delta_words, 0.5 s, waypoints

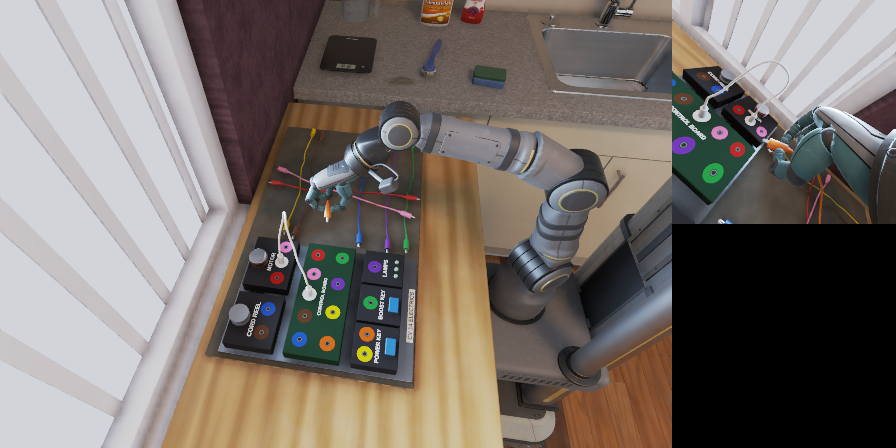R -22 584 483, -8 99 -13, -100 -7 6, 2, tips 15 28 90, 16 47 91, 5 38 53. Base. Camera 1623, 0 79 61, 100 1 0

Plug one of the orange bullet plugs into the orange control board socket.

R right 5 up 2 near 118 tipaway 35 ccw 6 tipleft 1 close 2t501507497i501493497m500500500 B500500500
